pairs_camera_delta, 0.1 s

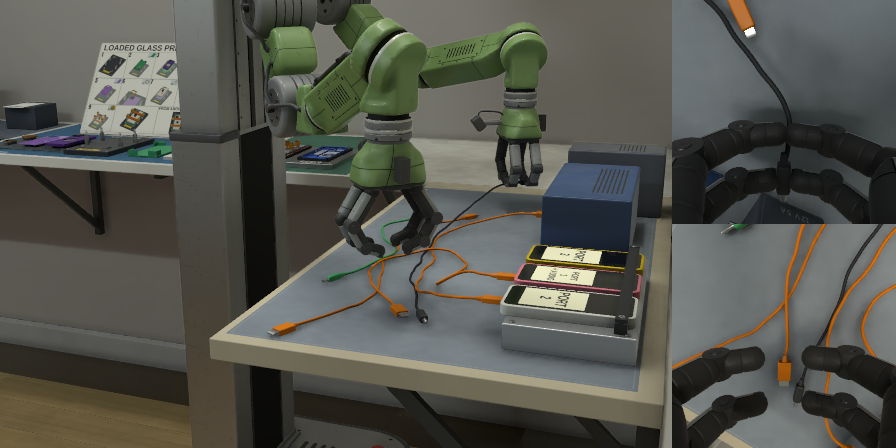R 68 38 1109, 1 96 27, 94 -10 33, 24, tips 18 -20 131, 18 20 131, -18 20 131, -18 -20 131. L 338 -69 1578, 2 97 26, -11 -25 96, 0, tips 18 8 131, 18 -5 131, -18 -11 130, -18 11 129. Base. Camera 1251, -2 -96 -26

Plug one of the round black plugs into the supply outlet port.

R: position x=+0 y=+0 z=-1 rotation rx=-0.1 ry=+0.0 rz=+0.0 grip=+1 thumb thumb_x=+0 thumb_y=+0 thumb_z=+0 index index_x=+0 index_y=+0 index_z=+0 middle middle_x=+0 middle_y=+0 middle_z=+0 ring ring_x=+0 ring_y=+0 ring_z=+0 | L: position x=+11 y=-10 z=+35 rotation rx=+1.0 ry=+16.6 rz=+4.5 thumb thumb_x=+0 thumb_y=-14 thumb_z=-10 index index_x=+0 index_y=+23 index_z=-18 middle middle_x=+0 middle_y=+22 middle_z=-15 ring ring_x=+0 ring_y=-21 ring_z=-14 | base forward=+0 left=+0 turn_left=+0.0
